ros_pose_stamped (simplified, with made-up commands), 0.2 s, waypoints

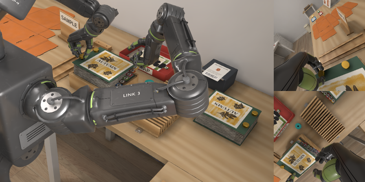R 433 -157 1021, -6 89 -46, 3 -46 -89, 21, tips 15 29 124, 24 64 125, 6 65 125, -10 40 66, -21 39 60. L 426 75 920, 0 0 -100, 14 -99 0, 13, tips 15 -33 123, 24 -62 125, 6 -61 125, -10 -43 56, -22 -42 51. Base. Camera -381 -716 1632, 66 43 -62, 59 -80 7
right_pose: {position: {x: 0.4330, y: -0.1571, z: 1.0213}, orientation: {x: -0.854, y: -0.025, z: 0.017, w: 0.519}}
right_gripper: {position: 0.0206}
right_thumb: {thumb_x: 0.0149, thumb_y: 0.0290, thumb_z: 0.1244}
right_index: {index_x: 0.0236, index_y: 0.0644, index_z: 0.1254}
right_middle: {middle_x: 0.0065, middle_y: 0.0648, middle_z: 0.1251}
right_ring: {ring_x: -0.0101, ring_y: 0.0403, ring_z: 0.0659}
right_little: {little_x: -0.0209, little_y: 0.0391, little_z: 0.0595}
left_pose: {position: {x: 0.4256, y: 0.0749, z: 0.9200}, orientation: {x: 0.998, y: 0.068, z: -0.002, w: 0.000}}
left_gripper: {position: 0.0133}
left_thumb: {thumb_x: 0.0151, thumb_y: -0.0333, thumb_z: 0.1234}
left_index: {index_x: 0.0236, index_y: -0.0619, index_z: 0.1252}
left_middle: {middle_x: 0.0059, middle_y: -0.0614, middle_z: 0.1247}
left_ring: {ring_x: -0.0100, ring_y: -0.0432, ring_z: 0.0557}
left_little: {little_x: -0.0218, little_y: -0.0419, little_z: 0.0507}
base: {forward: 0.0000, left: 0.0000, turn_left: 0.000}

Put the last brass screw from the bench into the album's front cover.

right_pose: {position: {x: 0.4331, y: -0.1571, z: 1.0212}, orientation: {x: -0.854, y: -0.025, z: 0.017, w: 0.519}}
right_gripper: {position: 0.0205}
right_thumb: {thumb_x: 0.0149, thumb_y: 0.0288, thumb_z: 0.1243}
right_index: {index_x: 0.0239, index_y: 0.0639, index_z: 0.1248}
right_middle: {middle_x: 0.0065, middle_y: 0.0647, middle_z: 0.1251}
right_ring: {ring_x: -0.0101, ring_y: 0.0402, ring_z: 0.0652}
right_little: {little_x: -0.0206, little_y: 0.0391, little_z: 0.0597}
left_pose: {position: {x: 0.4247, y: 0.0749, z: 0.9164}, orientation: {x: 0.998, y: 0.068, z: -0.002, w: 0.000}}
left_gripper: {position: 0.0002}
left_thumb: {thumb_x: 0.0160, thumb_y: -0.0432, thumb_z: 0.1205}
left_index: {index_x: 0.0225, index_y: -0.0554, index_z: 0.1233}
left_middle: {middle_x: 0.0058, middle_y: -0.0567, middle_z: 0.1228}
left_ring: {ring_x: -0.0101, ring_y: -0.0435, ring_z: 0.0556}
left_little: {little_x: -0.0211, little_y: -0.0411, little_z: 0.0513}
